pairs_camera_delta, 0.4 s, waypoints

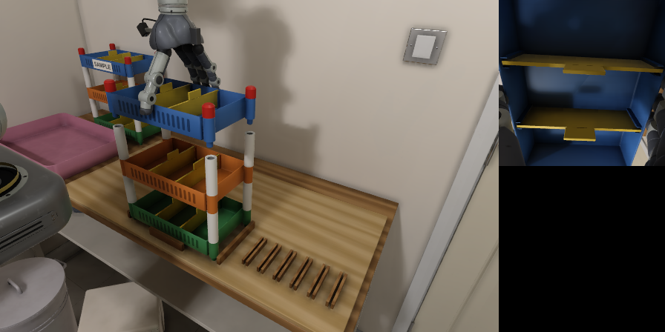R -162 -163 738, -3 87 49, 53 -41 75, 152, tips 0 -103 170, 30 100 172, 0 100 172, -30 100 172. Camera 1422, 3 -87 -50

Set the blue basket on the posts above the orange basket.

position x=+0 y=+14 z=+8 thumb thumb_x=+0 thumb_y=+18 thumb_z=+8 index index_x=+0 index_y=-8 index_z=+3 middle middle_x=+0 middle_y=-9 middle_z=+4 ring ring_x=+0 ring_y=-12 ring_z=+5
